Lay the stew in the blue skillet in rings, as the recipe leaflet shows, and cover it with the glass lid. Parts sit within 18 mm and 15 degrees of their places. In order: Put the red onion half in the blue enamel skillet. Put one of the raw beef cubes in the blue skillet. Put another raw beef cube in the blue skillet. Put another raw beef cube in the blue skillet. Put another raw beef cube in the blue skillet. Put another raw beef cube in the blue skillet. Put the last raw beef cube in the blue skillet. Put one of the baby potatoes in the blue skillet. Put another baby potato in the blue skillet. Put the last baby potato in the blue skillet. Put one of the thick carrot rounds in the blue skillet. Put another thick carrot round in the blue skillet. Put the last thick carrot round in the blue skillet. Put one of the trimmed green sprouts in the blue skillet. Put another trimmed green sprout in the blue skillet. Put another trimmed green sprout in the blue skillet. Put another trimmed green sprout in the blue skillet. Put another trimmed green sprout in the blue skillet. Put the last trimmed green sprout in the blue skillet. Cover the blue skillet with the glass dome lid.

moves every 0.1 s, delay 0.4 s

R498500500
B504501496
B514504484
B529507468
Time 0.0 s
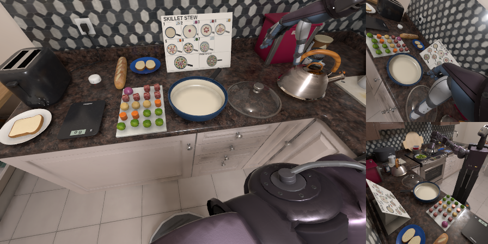C552 R563545344500600500450500587081t513490603i518589604m503590605r489590602l476588586e604523269

R496500503 B543510453
B554512442
B560513435
B562513433
B559512436
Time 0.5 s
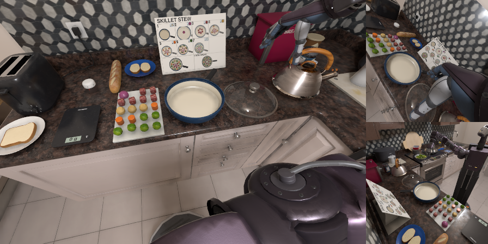C552 R562545345499600500450499587081t513490603i518589604m503590605r489590602l476588586e603524271

B552511443
B542509454
B528507469
B514503485
hold
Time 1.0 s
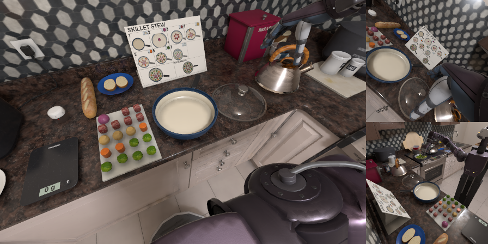C552 R563545344500600500450500587081t513490603i518589604m503590605r489590602l476588586e605524269

hold
hold
hold
hold
hold
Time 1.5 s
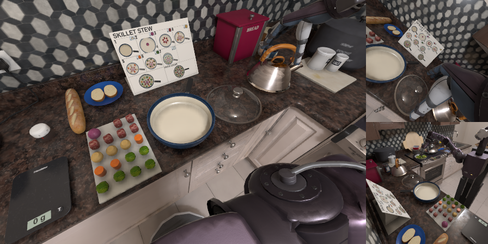C552 R563545344500600500450500587081t513490603i518589604m503590605r489590602l476588586e604524268

hold
hold
R498500500
R496505502500499501500
R492514507499498502500e502511510
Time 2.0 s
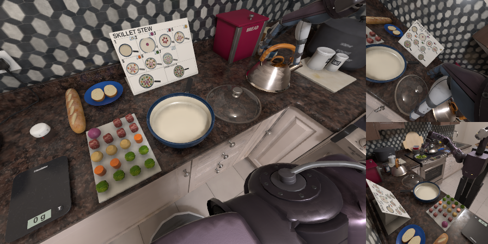C552 R563545344500600500450500587081t513490603i518589604m503590605r489590602l476588586e604523269

R486526512497496503500e502520519
R476537517496493504500e501528528
R465546519496490505500e498534535
R451551519497487505500e493537541
R437553516497484504500e485539549
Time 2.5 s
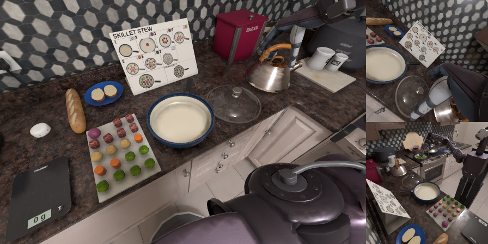C552 R561549346498600499449500586081t513490603i518589604m503590605r489590602l476588586e604525271

R424551511498481503500e476537552
R416547504500479502500e469533553
R411542495501477501500
R412534487503477499500e456523548
R416528480505477498500e456506542
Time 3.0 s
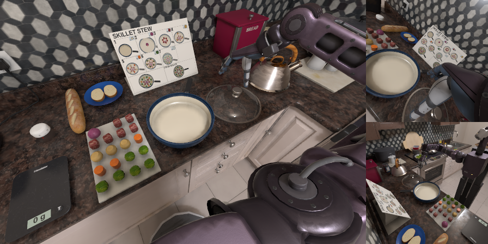C552 R538573354491599491431500572081t513490603i518589604m503590605r489590602l476588586e601542290

R428520477507478498500e458496534
R440516476507480498500e461498527
R453512478506484498500e467501520
R467508482504488499500e474497514
R481505488503493499500
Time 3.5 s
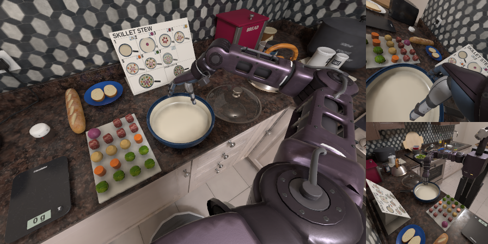C552 R495592349496600492408499539081t513490603i518589604m503590605r489590602l476588586e581555315

hold
hold
R500499499
hold
hold
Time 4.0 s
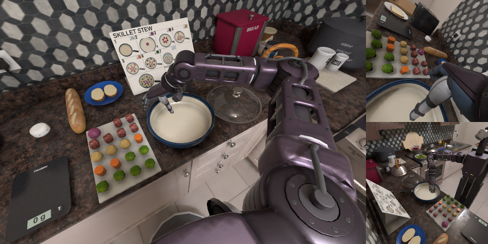C552 R477597341500600500402500518081t513490603i518589604m503590605r489590602l476588586e565554325

hold
hold
R499499497
hold
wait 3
Rr500495501l500499500
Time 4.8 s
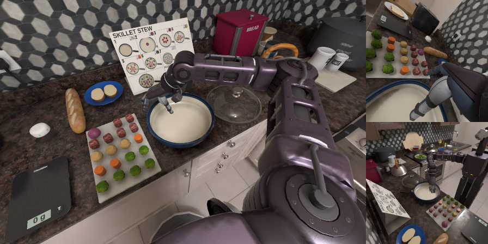C552 R477597341500600500402500518081t513490603i518589604m503590605r489590602l476588586e565554325

Ri501500500m501500500r500472498l501485506
Ri502500500m502500500r501448478l504459500
Rr502455460l506448478
Rr500477459l504465462
Rr501494479l502488468
Rr500499491l500500485
Rr501500496l500500495
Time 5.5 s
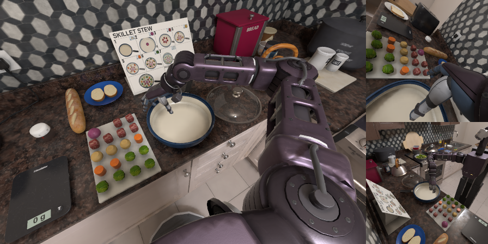C552 R477597341500600500402500518081t513490603i519589604m505590605r491546590l479556590e565554325

R495501499t500510501i500492501m500489500l500500497
R486503498t500512501m500488500
R473506497t500507501i500494501m500490500
R460509496t500504500i500495500
R451512496t500505500i500498500
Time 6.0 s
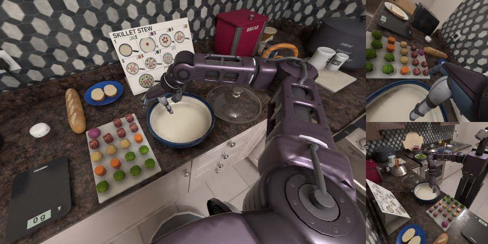C552 R477597341500600500402500518081t513490603i520588604m505589605r492534556l482533552e565554325

R448512495t501518500i500493501m500493500r500500498l500500498
R447512495t500505500i500498500m500497500r500500499l500500499
R447512495t500495500m500501500r499500500
R447512495m500504500r500500501l500500501e450506500
R447512495r500500501e448505497
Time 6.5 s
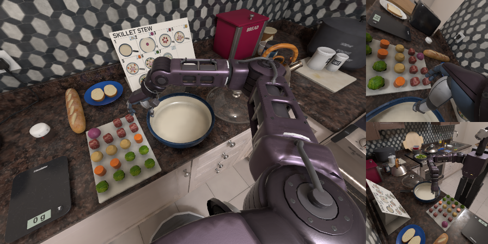C552 R459601340500600500402500518062t513503605i520578606m505577605r492534556l482533550e551556330

R447513494e448507493
R447513495e447508489
R448511495e448507485
R452511495e451506482
R460509496
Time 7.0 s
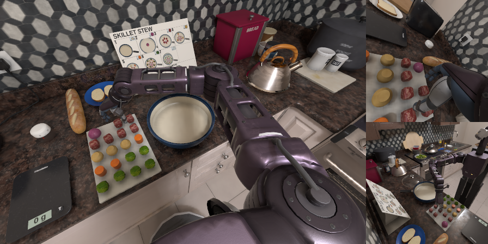C552 R433608338501600500402501518062t513502605i520576606m505577605r492534555l482533550e525560331

R471506497
R483504498
R493501499
hold
hold
